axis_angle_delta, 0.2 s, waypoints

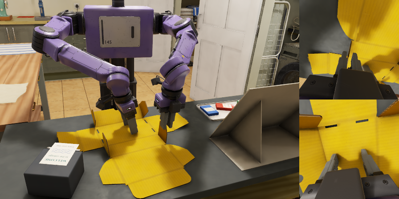R 529 -3 17, -6 21 -98, 97 26 0, 62. L 633 113 77, -13 -4 -99, 23 -97 0, 14. Base. Camera 1360 -107 521, -89 19 -42, 20 98 3

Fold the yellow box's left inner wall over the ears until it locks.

right position: -0.1 -0.1 -1.5; rotation: 0.54 0.58 0.61 0.3; gripper: 6.2
left position: 0.1 -0.4 -2.0; rotation: 0.10 0.21 -0.97 0.3
base: 0.0 0.0 0.0
